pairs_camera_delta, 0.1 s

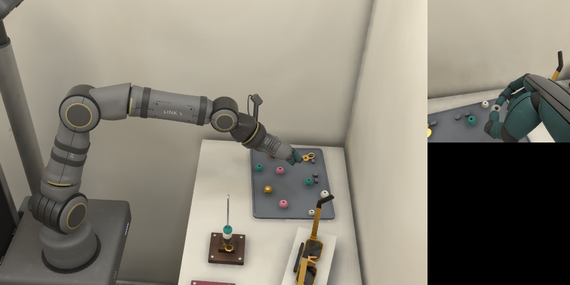R 185 37 1324, 42 33 85, 72 45 -53, 4, tips 15 26 90, 16 49 92, 6 37 54. Base. Camera 1824, 0 -76 -65

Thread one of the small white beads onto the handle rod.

position x=-22 y=-34 z=-64 rotation rx=+0.0 ry=+5.0 rz=+4.2 grip=-4 thumb thumb_x=+0 thumb_y=+6 thumb_z=-2 index index_x=+1 index_y=-6 index_z=-3 middle middle_x=+0 middle_y=+1 middle_z=-2 | base forward=+0 left=+0 turn_left=+0.0
